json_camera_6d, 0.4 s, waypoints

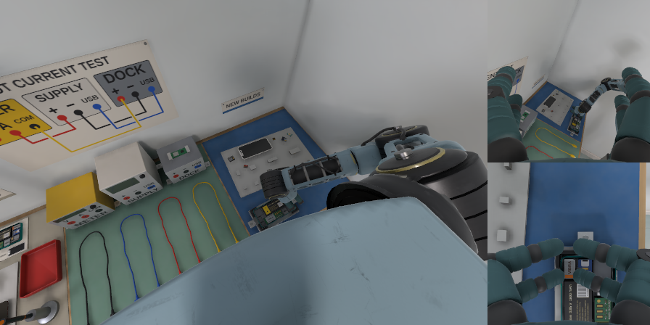R 173 114 711, 41 24 88, 48 76 -43, 8, tips 19 -12 109, 19 12 109, -19 12 109, -19 -12 109. L -452 -65 115, 73 -56 40, 65 37 -67, 112, tips 19 66 131, 19 -66 131, -19 -66 131, -19 66 131. Base. Head -28 60. Camera 720, 0 -50 -87
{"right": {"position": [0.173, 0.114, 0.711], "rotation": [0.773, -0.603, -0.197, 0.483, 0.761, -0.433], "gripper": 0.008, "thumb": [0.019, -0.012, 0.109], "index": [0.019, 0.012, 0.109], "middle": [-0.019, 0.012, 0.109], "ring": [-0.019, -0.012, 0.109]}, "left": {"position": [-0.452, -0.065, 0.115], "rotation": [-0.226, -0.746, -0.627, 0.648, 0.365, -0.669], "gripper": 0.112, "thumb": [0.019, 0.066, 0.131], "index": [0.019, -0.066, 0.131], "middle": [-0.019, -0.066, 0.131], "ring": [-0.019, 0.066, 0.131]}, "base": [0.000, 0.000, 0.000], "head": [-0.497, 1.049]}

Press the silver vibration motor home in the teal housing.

{"right": {"position": [0.173, 0.115, 0.711], "rotation": [0.773, -0.603, -0.197, 0.483, 0.761, -0.433], "gripper": 0.000, "thumb": [0.019, -0.005, 0.109], "index": [0.019, 0.005, 0.109], "middle": [-0.019, 0.004, 0.109], "ring": [-0.019, -0.006, 0.109]}, "left": {"position": [-0.452, -0.066, 0.116], "rotation": [-0.226, -0.746, -0.627, 0.648, 0.366, -0.668], "gripper": 0.112, "thumb": [0.019, 0.066, 0.131], "index": [0.019, -0.066, 0.131], "middle": [-0.019, -0.066, 0.131], "ring": [-0.019, 0.066, 0.131]}, "base": [0.001, 0.000, 0.001], "head": [-0.495, 1.045]}
